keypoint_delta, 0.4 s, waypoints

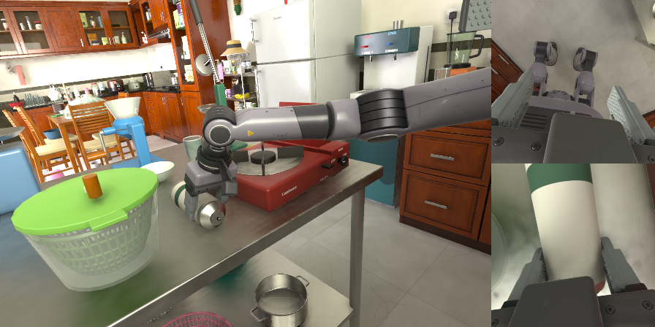R -124 302 553, -31 92 23, 80 12 59, 65. L 163 -12 169, 0 100 0, 12 0 99, 94. Camera 338, -4 35 94, 99 11 0

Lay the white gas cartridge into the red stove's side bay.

R503487450502493542503498498 L500500500
